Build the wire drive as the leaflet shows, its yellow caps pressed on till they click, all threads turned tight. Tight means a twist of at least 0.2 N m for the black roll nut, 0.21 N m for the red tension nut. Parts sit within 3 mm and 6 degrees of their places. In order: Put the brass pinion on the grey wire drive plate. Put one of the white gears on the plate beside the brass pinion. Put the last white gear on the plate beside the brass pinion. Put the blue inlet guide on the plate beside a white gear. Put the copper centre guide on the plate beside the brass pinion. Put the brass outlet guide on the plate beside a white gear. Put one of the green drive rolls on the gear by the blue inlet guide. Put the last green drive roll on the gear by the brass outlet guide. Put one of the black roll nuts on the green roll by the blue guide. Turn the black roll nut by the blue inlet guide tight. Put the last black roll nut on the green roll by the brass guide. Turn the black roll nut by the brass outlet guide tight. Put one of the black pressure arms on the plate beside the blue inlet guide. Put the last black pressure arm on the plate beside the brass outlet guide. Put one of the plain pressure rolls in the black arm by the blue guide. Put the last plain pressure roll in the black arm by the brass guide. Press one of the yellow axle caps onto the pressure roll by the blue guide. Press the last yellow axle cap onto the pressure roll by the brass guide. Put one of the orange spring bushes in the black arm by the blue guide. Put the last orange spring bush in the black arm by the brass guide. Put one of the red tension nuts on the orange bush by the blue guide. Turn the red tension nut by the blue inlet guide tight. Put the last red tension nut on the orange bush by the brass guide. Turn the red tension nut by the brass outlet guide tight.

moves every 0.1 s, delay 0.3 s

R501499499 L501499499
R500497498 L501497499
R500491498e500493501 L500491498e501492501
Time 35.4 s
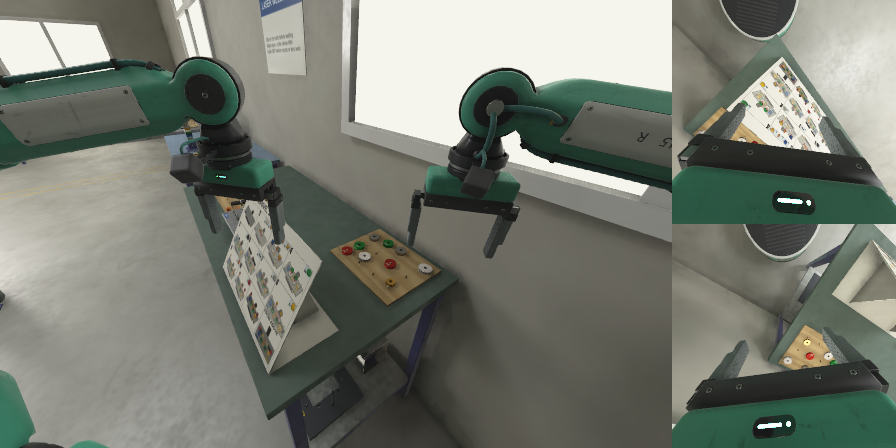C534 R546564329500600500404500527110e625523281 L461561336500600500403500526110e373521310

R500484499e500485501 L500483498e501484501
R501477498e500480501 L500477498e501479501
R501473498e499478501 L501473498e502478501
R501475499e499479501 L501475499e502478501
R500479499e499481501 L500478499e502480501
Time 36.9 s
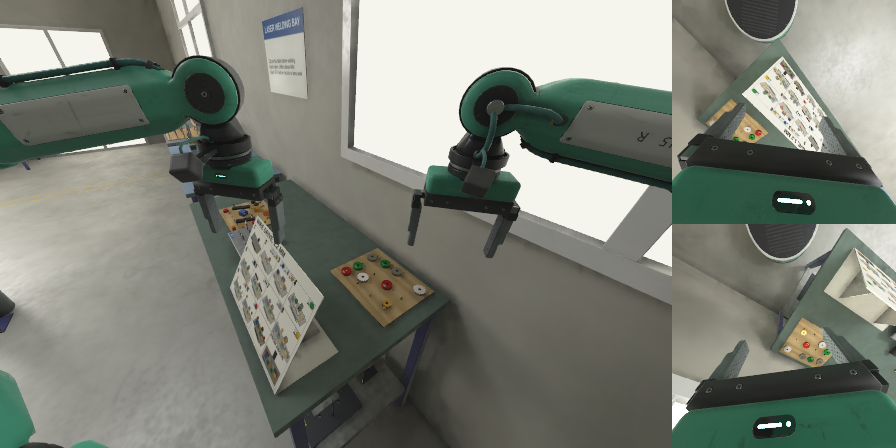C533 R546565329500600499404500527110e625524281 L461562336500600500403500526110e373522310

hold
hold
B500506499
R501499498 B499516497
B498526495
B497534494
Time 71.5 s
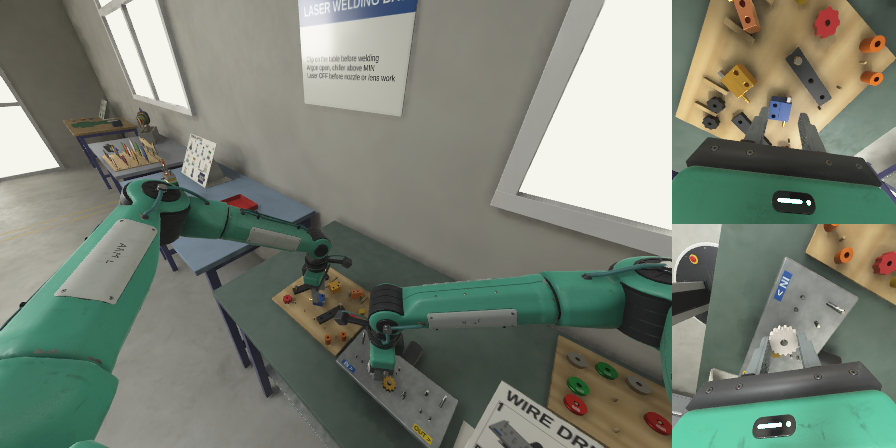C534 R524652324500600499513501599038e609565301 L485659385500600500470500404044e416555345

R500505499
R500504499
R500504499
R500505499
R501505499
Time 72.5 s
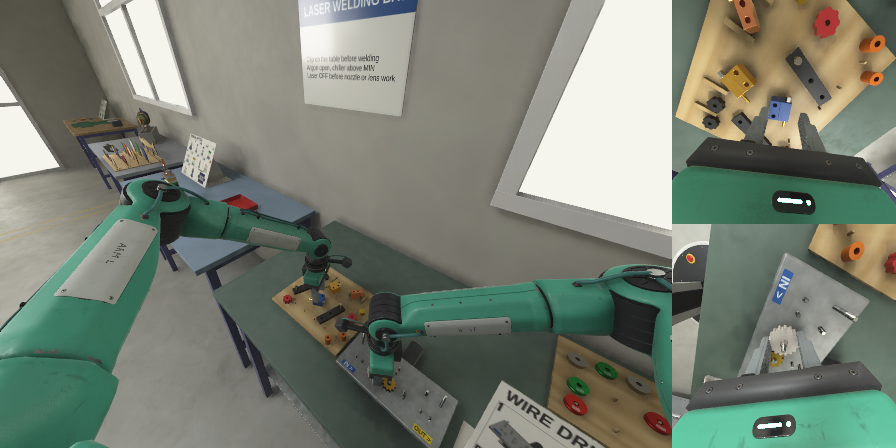C534 R524658324500600499513501599038e608569301 L485659385500600500470500404044e416555345

R501501499500501500510
hold
hold
hold
R500499498501500500500
R500497498
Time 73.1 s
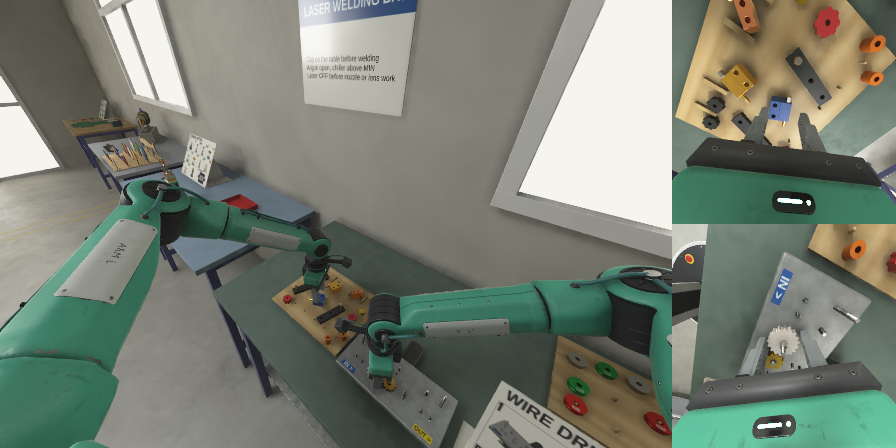C534 R524659324500600499514501599048e608570301 L485659385500600500470500404044e416555345

R500486499
R503475499
R518474497500498500500
R534479495500497500500
R546489493500497500500e538488475
R551497492500497500500e538491471
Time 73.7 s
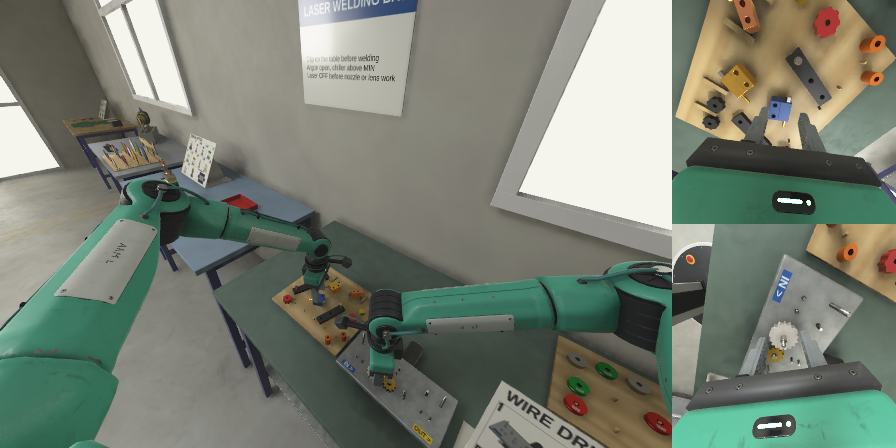C534 R525654323500600500514500599048e609566301 L485659385500600500470500404044e416555345

R552501493500496500500
R551501493500496500500
R551500493500497500500
R552501493500497500500
R552501493500497499500e528495463
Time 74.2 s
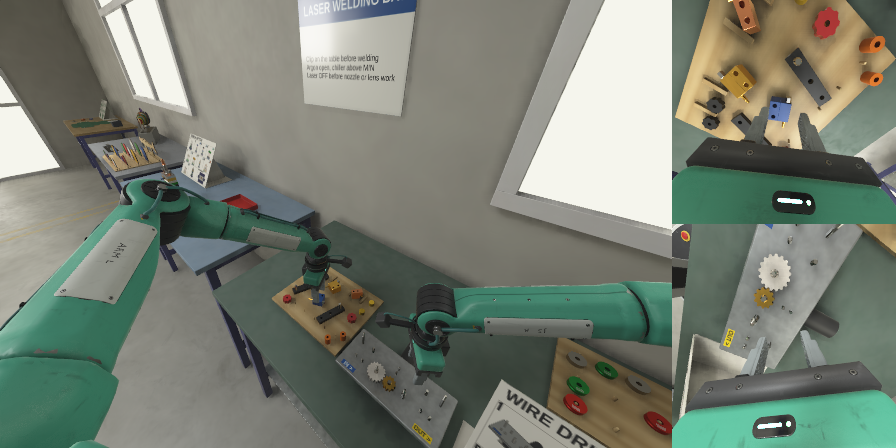C534 R548648321500600500508500600048e629560287 L485659385500600500470500404044e416555345

R551501493500497499500e524495464
R550501493500496500500e522496463
R551501493500496500500e520499462
R551501494500497499500e517502464
R551501493499497499503e514502466
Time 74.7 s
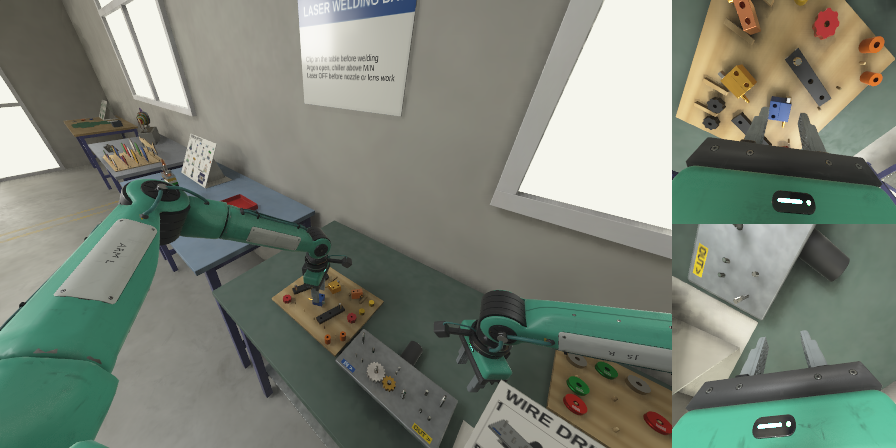C534 R577649317500600501501499600048e646558265 L485659386500600500470500404044e416555345

R551500493500497500500e511500468
R551500493500497500500
R551501493500497499500
R550501494500496499500
R550501494500496500500
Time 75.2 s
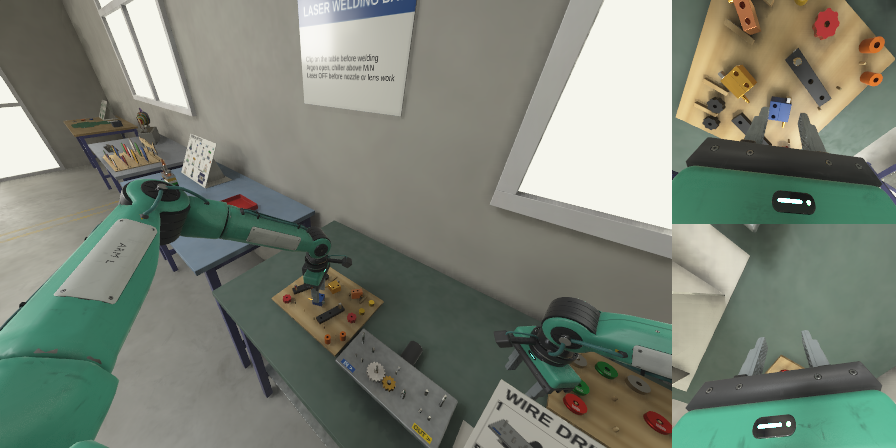C534 R605650313499600500495500600051e655558243 L485659386500600500470500404044e416555345

R550500493500497500500e503501481
R551500493500497499500e502498485
R550500493500497499500
R550500493500496499500
R550500493500496500500
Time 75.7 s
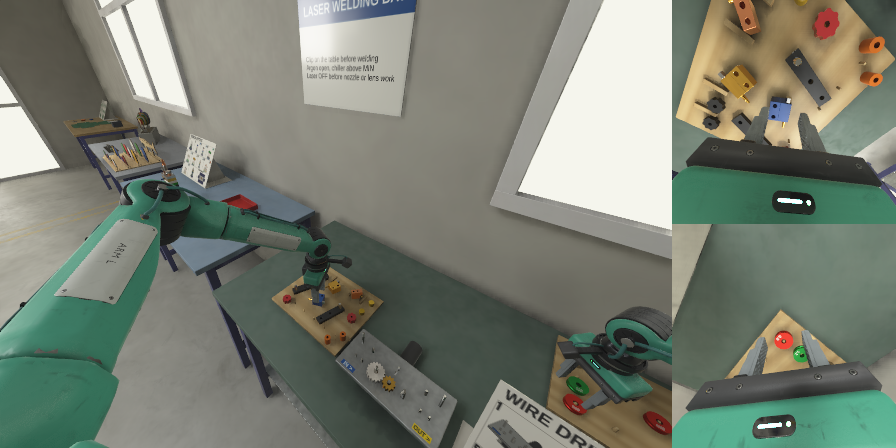C534 R634652310499600500488500599051e659560227 L485659386500600500470500404044e416555345

R550500494500497500500
R550501494500497499500
R550500494500497499500
R550500493500497499500e499501506
R550500493501496499500e498500510
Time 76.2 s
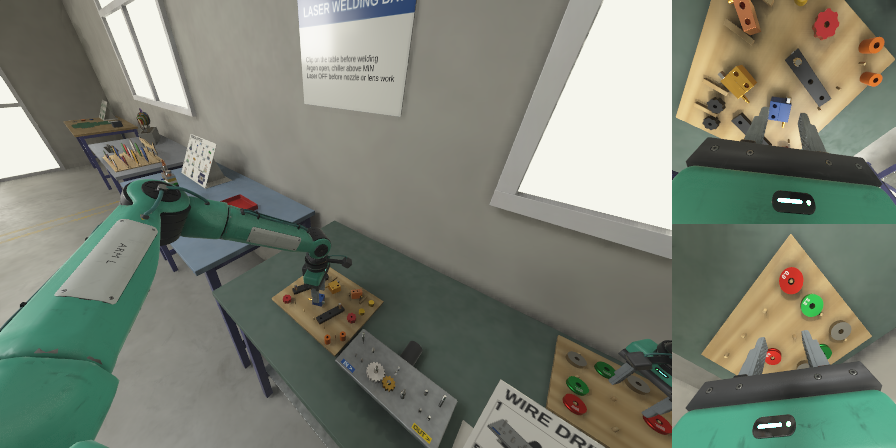C533 R663652307499600500481500598051e659561220 L485659386500600500470500404044e416555345

R550500494501496499500
R549500494500497499500
R545501493500497500500
R535506495
R524511496500498499500
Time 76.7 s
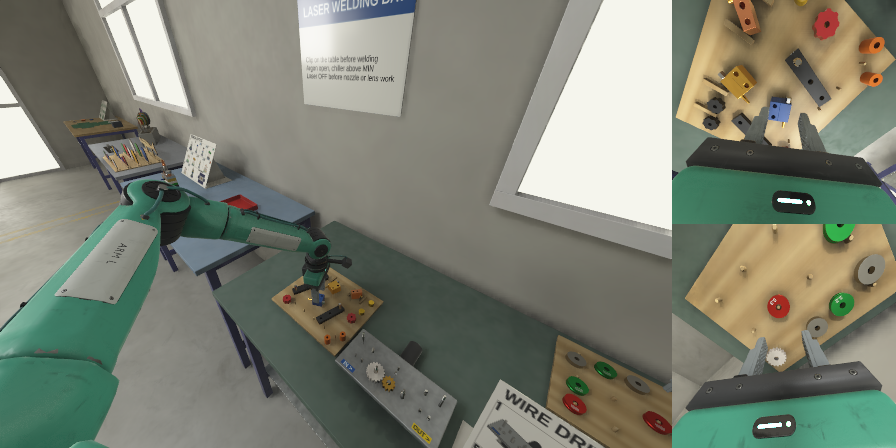C533 R691653303500600500474499597051e659562222 L485659386500600500470500404044e416556345

R512511498
R502509499
R498504499
hold
hold
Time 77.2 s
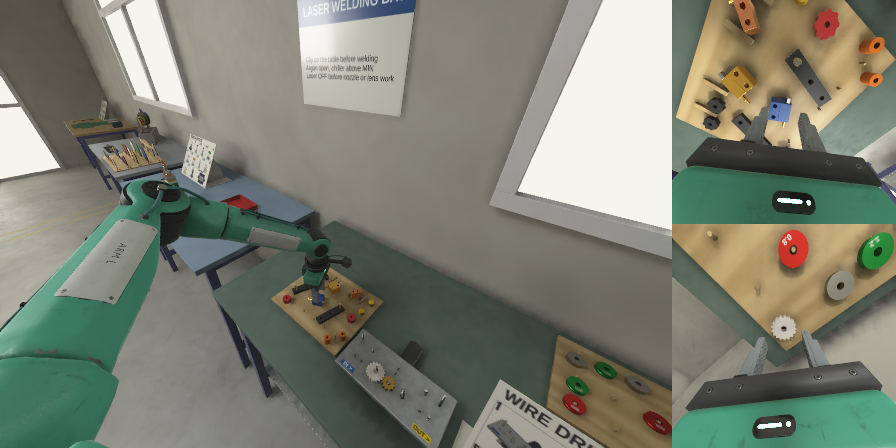C534 R709658301499600500470500596051e658566230 L485659386500600500470500404044e415555345

hold
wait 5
R498498500
R497497500
hold
hold
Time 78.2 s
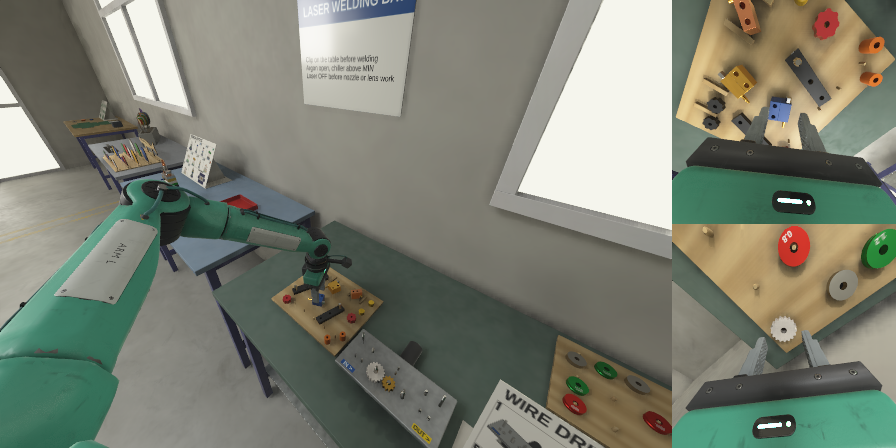C534 R709659301500600500471500596051e658567231 L485659386500600500470500404044e416555345

hold
R499507499
R498515499
R498517499
R498515499
R499511499
